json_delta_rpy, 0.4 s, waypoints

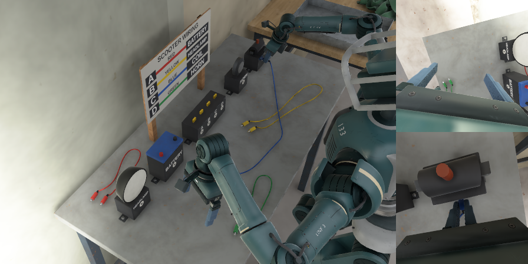R 558 -445 48, 31 -1 -95, -2 -100 0, 12. L 370 439 212, 9 18 -98, 89 -46 0, 110. Base. Camera 55 941 1133, 36 -58 -73, -85 -52 0

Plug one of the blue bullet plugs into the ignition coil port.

{"right": {"position": {"x": -0.8, "y": 1.4, "z": 0.4}, "rotation": {"roll": -0.1, "pitch": -0.1, "yaw": -0.1}, "grip": 0.23}, "left": {"position": {"x": 3.0, "y": -10.9, "z": -4.3}, "rotation": {"roll": 0.0, "pitch": 0.0, "yaw": 1.0}, "grip": 0.64}, "base": {"forward": 0.1, "left": 0.0, "turn_left": 0.0}}
